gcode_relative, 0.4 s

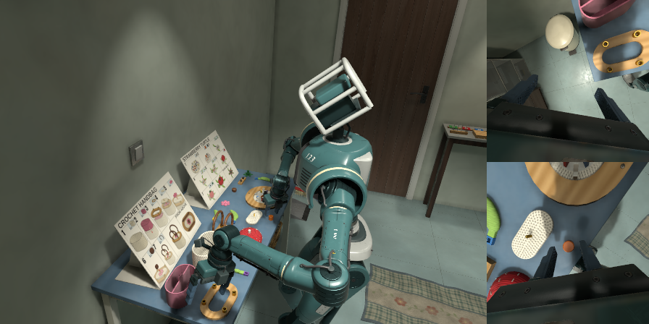R 239 -244 45, 14 -24 -96, -86 -51 0, 44. L 426 417 189, 28 13 -95, -70 -65 -30, 110. Base. Camera 256 1146 1003, 8 -89 -45, -100 -10 2

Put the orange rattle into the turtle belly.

T1 G91 G1 X-0.6 Y-0.9 Z-20.3
